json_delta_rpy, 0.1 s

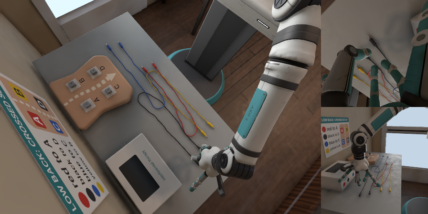R 674 310 95, 0 -2 -100, -12 -99 2, 32, tips 0 -25 147, 113 -37 129, 14 19 147, -14 19 147, -112 -36 130. Base. Camera 828 105 804, -29 -10 -95, -64 76 11

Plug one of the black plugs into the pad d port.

{"arm": {"position": {"x": 0.5, "y": 2.1, "z": -7.8}, "grip": 0.21}}
